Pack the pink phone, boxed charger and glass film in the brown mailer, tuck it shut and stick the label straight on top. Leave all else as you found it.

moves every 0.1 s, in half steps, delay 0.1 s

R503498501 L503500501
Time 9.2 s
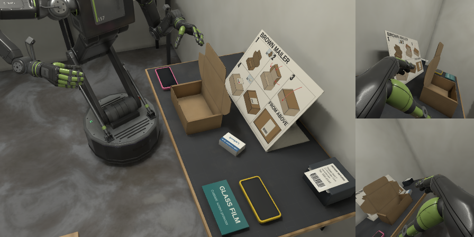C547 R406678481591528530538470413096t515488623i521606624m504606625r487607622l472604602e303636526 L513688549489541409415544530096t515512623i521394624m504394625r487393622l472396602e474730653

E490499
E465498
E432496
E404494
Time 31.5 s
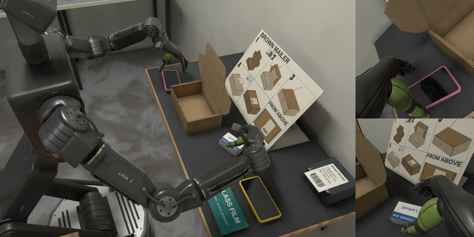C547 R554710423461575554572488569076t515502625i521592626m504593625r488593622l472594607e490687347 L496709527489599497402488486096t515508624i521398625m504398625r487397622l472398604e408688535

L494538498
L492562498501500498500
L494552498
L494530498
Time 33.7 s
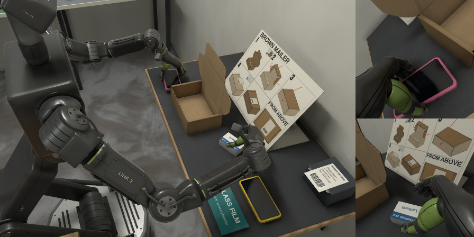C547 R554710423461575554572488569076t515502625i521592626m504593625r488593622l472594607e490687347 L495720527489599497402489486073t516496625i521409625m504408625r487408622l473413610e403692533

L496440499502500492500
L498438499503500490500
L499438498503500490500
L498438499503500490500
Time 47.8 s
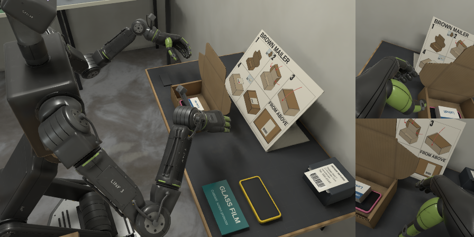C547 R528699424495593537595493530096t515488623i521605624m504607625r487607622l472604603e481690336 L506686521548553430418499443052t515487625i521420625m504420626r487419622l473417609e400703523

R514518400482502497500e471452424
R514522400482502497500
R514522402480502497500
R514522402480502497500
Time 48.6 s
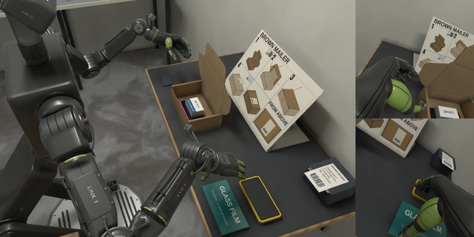C547 R535709380499599510596498529096t515488623i521605624m504607625r487607622l472605602e467667307 L507686521548553430418499443052t515487625i521420625m504420626r487419622l473417609e400703523

R512522408482500497500
R507512444488500499500
R501502482
hold
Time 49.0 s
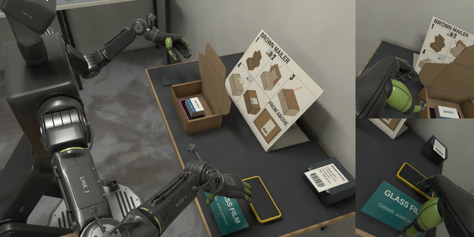C547 R537713364500600500596500529096t515488623i521605624m504607625r487607622l472605602e464647301 L507686521548553430418499443052t515487625i521420625m504420626r487419622l473417609e400703523

hold
hold
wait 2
R497496503
hold
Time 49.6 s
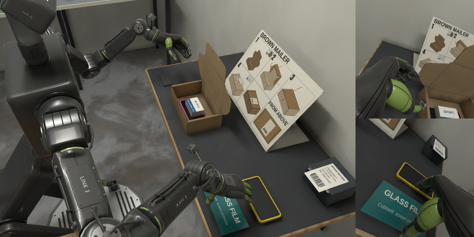C547 R537713365500600500596500528096t515488623i521605624m504607625r487607622l472605602e464647301 L507686521548553430418499443052t515487625i521420625m504420626r487419622l473417609e400703523

hold
hold
R498534499
R498568499500502500500
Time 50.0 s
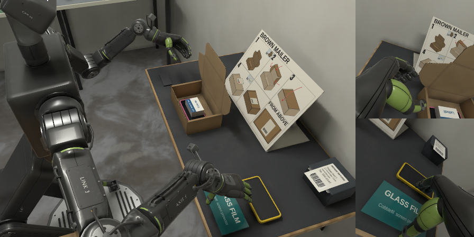C547 R537713365500600500596500528096t515488623i521605624m504607625r487607622l472605602e464648302 L507686521548553430418499443052t515487625i521420625m504420626r487419622l473417609e400703523

R496566499e494558507
R498538499
R498516499
R498506501
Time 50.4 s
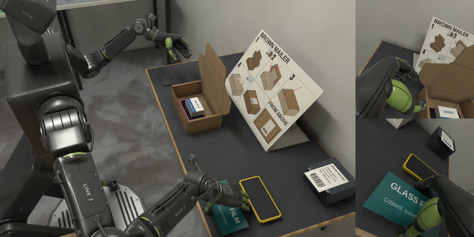C547 R537726365500600500596500528096t515488623i521605624m504607625r487607622l472605602e463659303 L507686521548553430418499443052t515487625i521420625m504420626r487419622l473417609e400703523

hold
hold
Rt500505501i500495501m500494500r500494500l500496502
Rt500512501i500488501m500488500r500488500l500491505
Rt500515501i500488501m500488500r500488500
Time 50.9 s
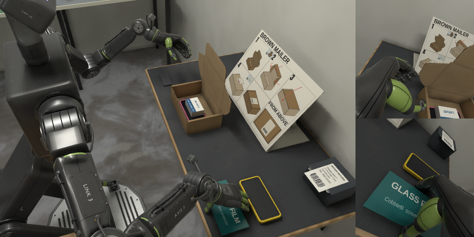C547 R537726365500600500596500528096t515491624i521601626m504604625r487604622l472602603e463660303 L507686521548553430418499443052t515487625i521420625m504420626r487419622l473417609e400703523

Rt500509500i500495499m500488500r500489500l500494503
Rt500505501i500503500m500502500r500499500l501499500
Rt499509502i500499502m500501501r500498500
Rt498515502i500494502m500500501r500497501
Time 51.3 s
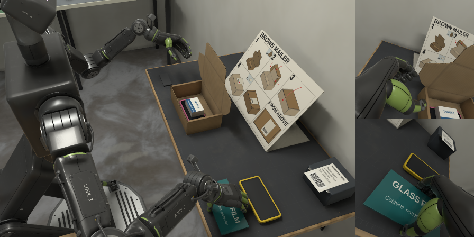C547 R537726365500600500596500528088t516495624i521599625m504598625r487597621l473595607e463660303 L507686521548553430418499443052t515487625i521420625m504420626r487419622l473417609e400703523

Rt499516502i500494502
Rt499516501i500493501m500497500r501496501l499502499
Rr501497500
hold
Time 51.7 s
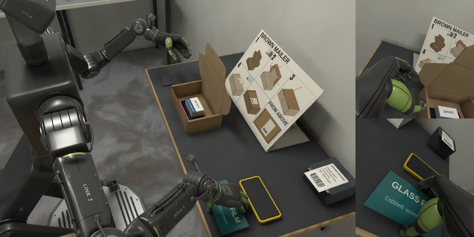C547 R537726365500600500596500528086t515497625i521599626m504598626r487598622l474593608e463660303 L506686521548553430418499443052t515487625i521420625m504420626r487419622l473417609e400703523

hold
hold
R496476507
R495454519
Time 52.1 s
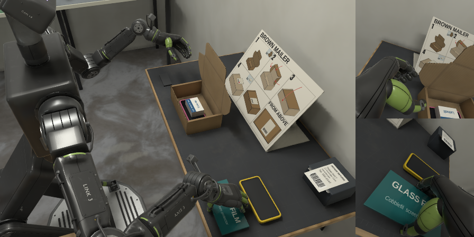C547 R537726365500600500596500528086t515497624i521598626m504598625r488598621l473592608e463660303 L507686521548553430418499443052t515487625i521420625m504420626r487419622l473417609e400703523

R490446547r500495501
R482456574
R480462592
R478464598
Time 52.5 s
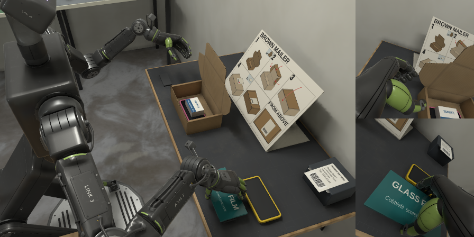C547 R534716376500600500596500528086t515498624i521599626m504598625r487598621l473592608e467670309 L507686521548553430418499443052t515487625i521420625m504420626r487419622l473417609e400703523

R478464600
R478464600
R478464600
R478466598
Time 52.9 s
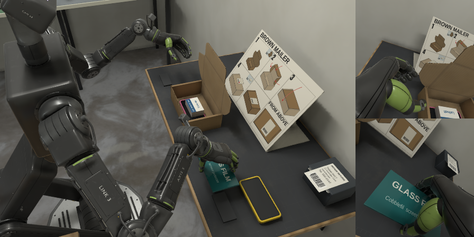C547 R531710395500600500596500528086t515498624i521599626m504598625r487598621l473592608e475681321 L507686521548553430418499443052t515487625i521420625m504420626r487419622l473417609e400703523

R478470600
R478476600
R477484602
R479492602502498501500
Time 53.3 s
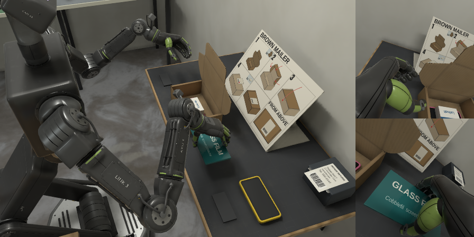C547 R526703420500600500596500528086t515498624i521599626m504598625r487598621l473592608e488689348 L507686521548553430418499443052t515487625i521420625m504420626r487419622l473417609e400703523

R479498604
R477500602
R477500602500500500500
R477500602
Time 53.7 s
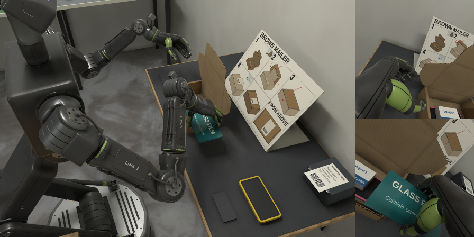C547 R521703442500600500596500528086t515498624i521599626m504598625r487598621l473592608e492691370 L507686521548553430418499443052t515487625i521420625m504420626r487419622l473417609e400703523

R477498602e503488596
R477498603e507474589
R477500603e516454581
R479500594502498501500e519444569
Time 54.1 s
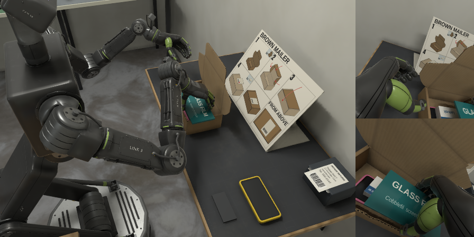C547 R517703462500600500596500528086t515498624i521599626m504598625r487598621l473592608e492688386 L506686521549553430418499443052t515487625i521420625m504420626r487419622l473417609e400703523

R487498557e512462542
R495496517502500501500
hold
hold
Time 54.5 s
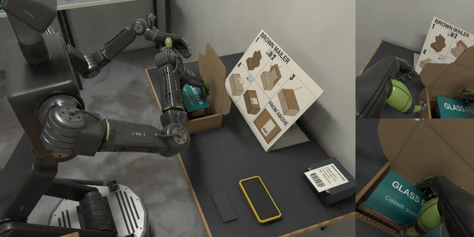C547 R515704475500600500596500529086t515498624i521599626m504598625r487598621l473593608e495681395 L506686521549553430418499443052t515487625i521420625m504420626r487419622l473417609e400703523

Rt498515501m501496500r501496501
hold
R499500496
hold
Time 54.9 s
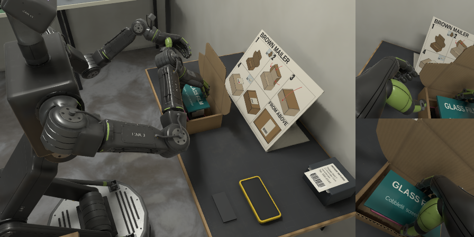C547 R515704475500600500596500529086t514498624i521599626m504598625r488598622l473593608e495681395 L506686521548553430418499443052t515487625i521420625m504420626r487419622l473417609e400703523

hold
hold
R509512496
R518528496500502500500
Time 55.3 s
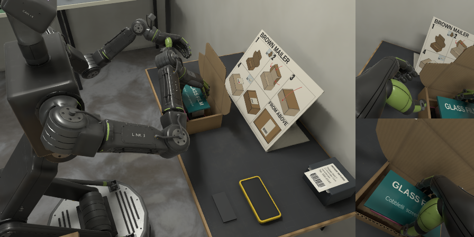C547 R515704475500600500596500529086t514498624i521599626m505599625r488598622l473593608e495681395 L506686521548553430418499443052t515487625i521420625m504420626r487419622l473417609e400703523

R514542495t500514501m500496500r500497501
R507548498
R501542498
R499528498
